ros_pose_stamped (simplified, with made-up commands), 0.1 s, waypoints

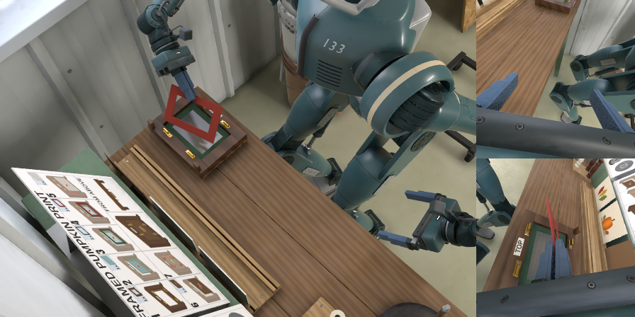R 369 -175 127, 0 84 -54, 68 39 62, 2. L 124 343 105, 38 -74 -56, -91 -41 -7, 110. Base. Camera 574 649 1307, -16 -45 -88, -87 49 -9
right_pose: {position: {x: 0.3693, y: -0.1751, z: 0.1266}, orientation: {x: -0.321, y: -0.816, z: -0.447, w: 0.175}}
right_gripper: {position: 0.0023}
left_pose: {position: {x: 0.1239, y: 0.3431, z: 0.1055}, orientation: {x: 0.731, y: -0.493, z: 0.413, w: 0.228}}
left_gripper: {position: 0.1100}
base: {forward: 0.0000, left: 0.0000, turn_left: 0.000}

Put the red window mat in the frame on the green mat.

right_pose: {position: {x: 0.3693, y: -0.1751, z: 0.1123}, orientation: {x: -0.322, y: -0.816, z: -0.447, w: 0.176}}
right_gripper: {position: 0.0003}
left_pose: {position: {x: 0.1246, y: 0.3436, z: 0.1057}, orientation: {x: 0.730, y: -0.494, z: 0.413, w: 0.229}}
base: {forward: -0.0003, left: 0.0000, turn_left: 0.000}
